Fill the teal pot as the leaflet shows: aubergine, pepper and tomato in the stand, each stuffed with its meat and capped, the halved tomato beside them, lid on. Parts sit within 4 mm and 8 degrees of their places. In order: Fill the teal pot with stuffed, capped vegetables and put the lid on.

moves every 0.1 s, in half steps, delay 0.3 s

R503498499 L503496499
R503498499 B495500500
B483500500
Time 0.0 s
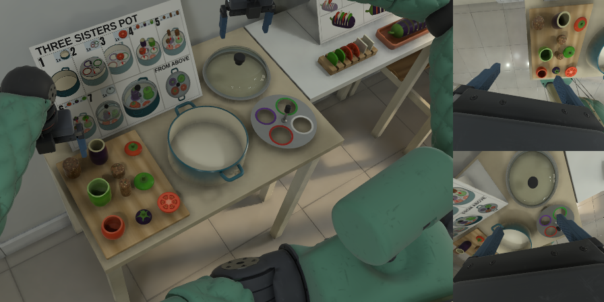C556 R535715490500600500596500528110e660676477 L432715384500600500596500528110e428666257

B467500500
L506492487 B455500500
B449500500
B451500500
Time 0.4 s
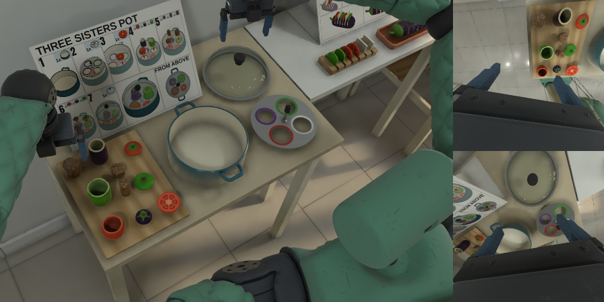C556 R536716487500600499596500528110e661676473 L433716380501600499596500528110e429666254

B459500500
B471500500
hold
hold
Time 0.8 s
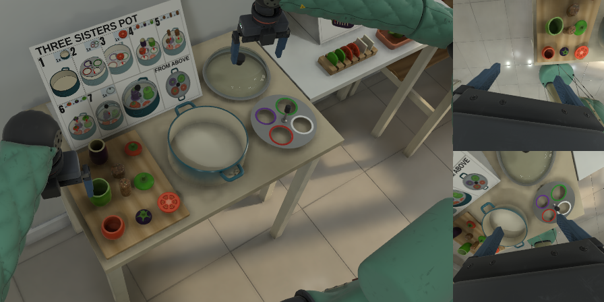C556 R543714464500600501596500528110e667676454 L440714358500600501596500528110e435666234

hold
L505494493
hold
hold
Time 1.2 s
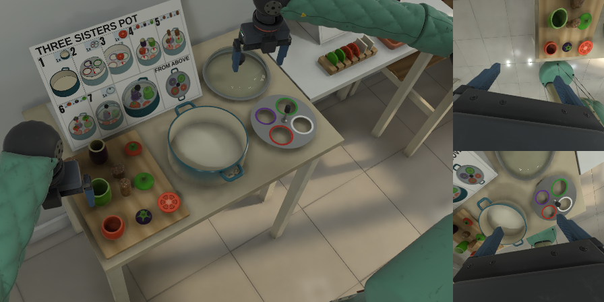C556 R544716462500600499596500528110e668677448 L440716356500600499596500528110e436666229

hold
hold
R513510501
R529524500500500500460 L503496497
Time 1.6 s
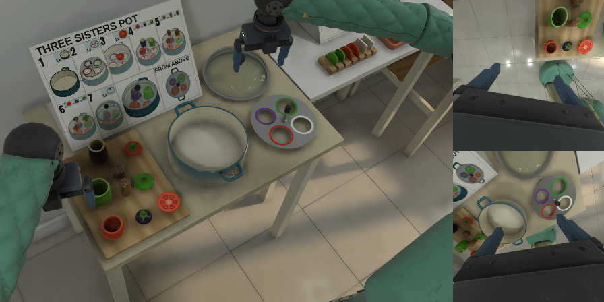C556 R544715460500600500596500528110e669676447 L441715354500600500596500528110e437666228

R548542500500500500460
R562556499500500500460
R567566501500500500460
R569572502500500500470e560540503
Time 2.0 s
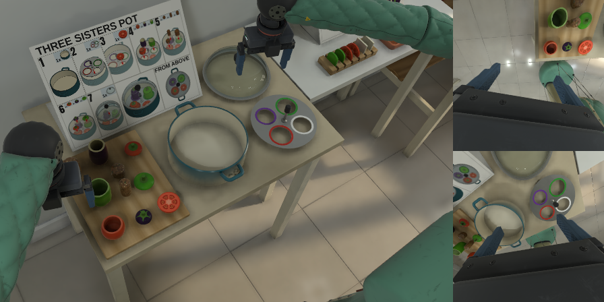C556 R548719461500600500596500528102e672678448 L441715355500600500596500528110e437666228

R567570501e559538500
R563564502e555540500
R552560501e546538501
R543552502
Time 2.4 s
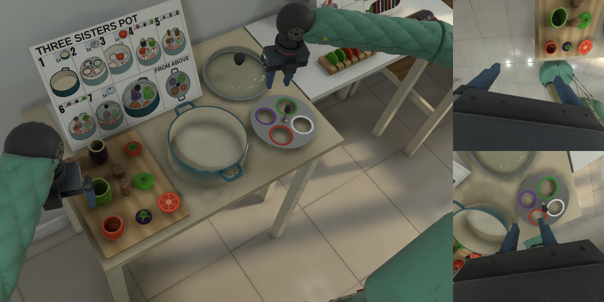C556 R562734462500600500596500528040e685686448 L441715355500600500596500528110e437667228

R530538500
R518526499
R510516498
R505508498
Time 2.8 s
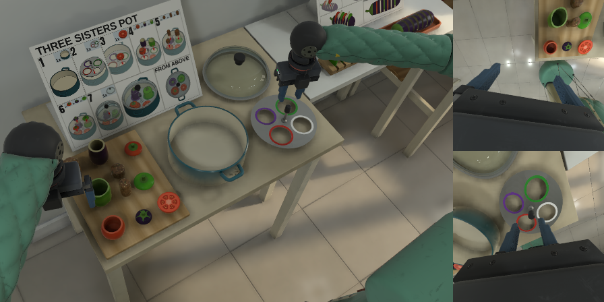C556 R572747462500600500596500528040e696693448 L441715354500600500596500528110e437666228

R503502499
hold
R503498497
hold
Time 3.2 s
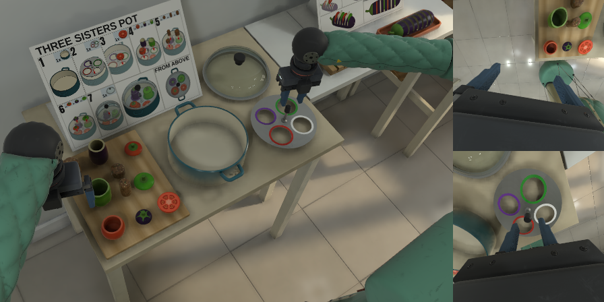C556 R573750462500600500596500528040e699696448 L441715354500600500596500528110e437666228

hold
hold
R503496499
R503494497
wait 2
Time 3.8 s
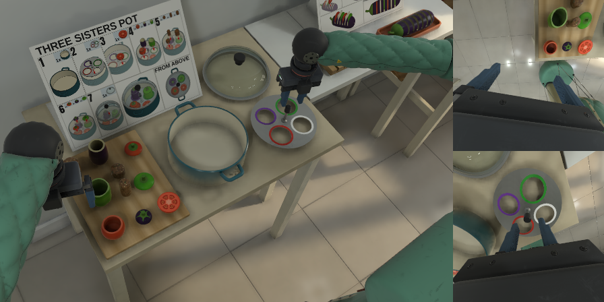C556 R574750462500600500596500528040e699696448 L441715354500600500596500528110e437666228

hold
R502512501
R499528502
R499540502499500502500
R502540501
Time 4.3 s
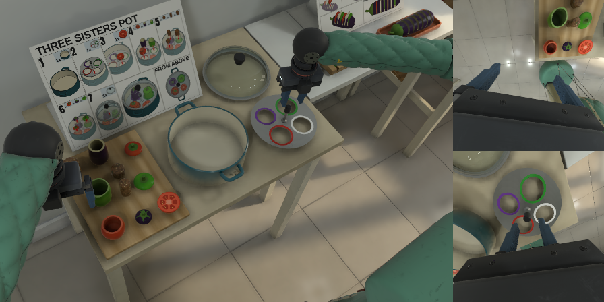C556 R574750462500600500596500528040e699695448 L441715354500600500596500528110e437666228

R503530499e494512504
R503516497e492504503
hold
R503500499
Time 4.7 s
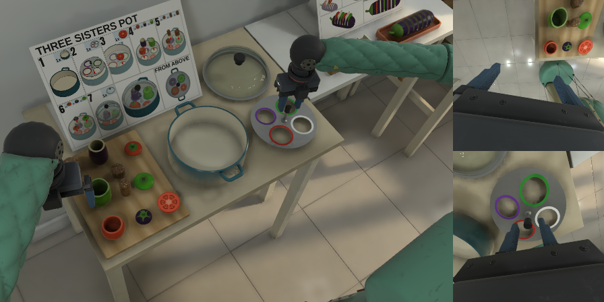C556 R573758463500600499596500528040e699700449 L441715355500600500596500528110e437666228

hold
R502498501502500501460 L503496499
hold
R501496498500500500500
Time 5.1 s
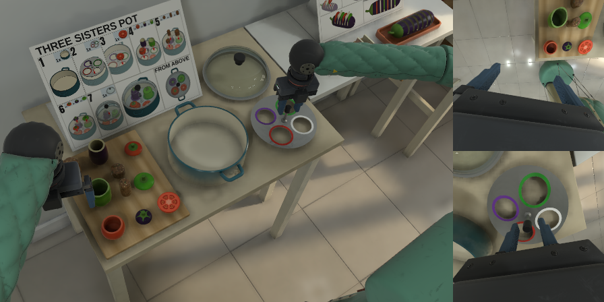C556 R573760462500600500596500528040e699700449 L441715354500600500596500528110e437666228

hold
hold
R503498499
hold
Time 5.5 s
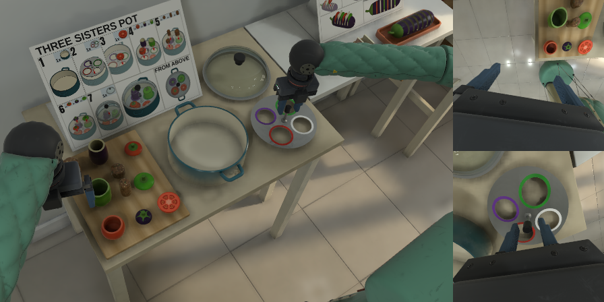C556 R573760462500600500596500528040e699700449 L441715354500600500596500528110e437666228

hold
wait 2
R503478497
R502456496
R492426492
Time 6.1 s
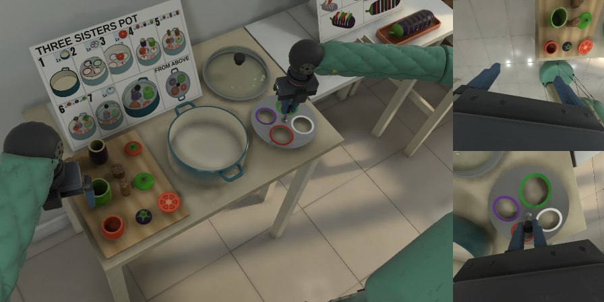C556 R573760462500600500596500528017e699700449 L441715354500600500596500528110e437666228

R485404485
R466402472e459452499
R451416458e445454502
R436446447e427466507
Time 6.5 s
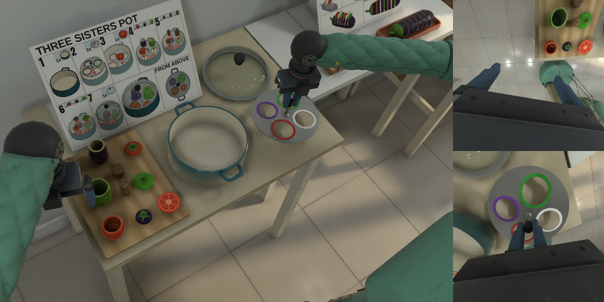C556 R572750462500600500596500528017e699697448 L441715355500600500596500528110e437666228

R424468440500498500500e416478511
R419486436e410484510
R416490432e406486509
R418490433e406484504
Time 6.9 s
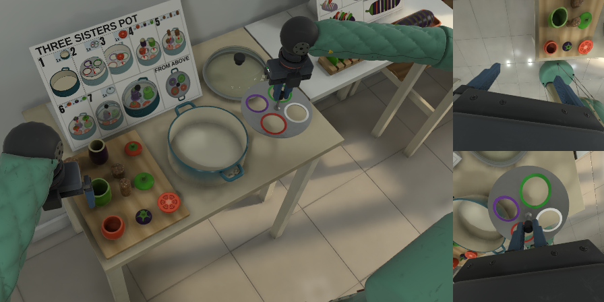C556 R560735452500600500596500528017e688687448 L441715354500600500596500528110e437667228

R422492435
R428492440501498503500
R440492452
R457494463
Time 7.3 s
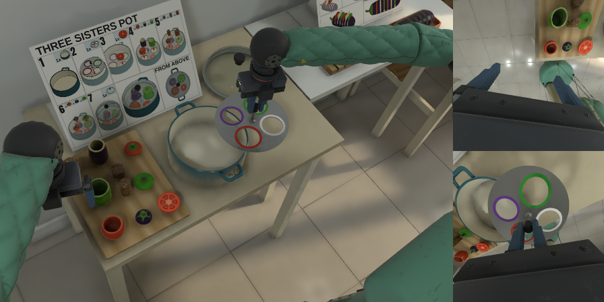C556 R542734439500600500596500529017e670682449 L441715355500600500596500528110e437666228

R472496474500500500500
R483494484
R490494489
hold
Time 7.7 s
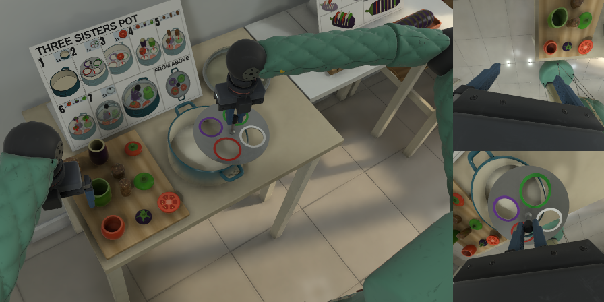C556 R530733429500600500596500529017e656681449 L441715354500600500596500528110e437666228

hold
hold
hold
hold
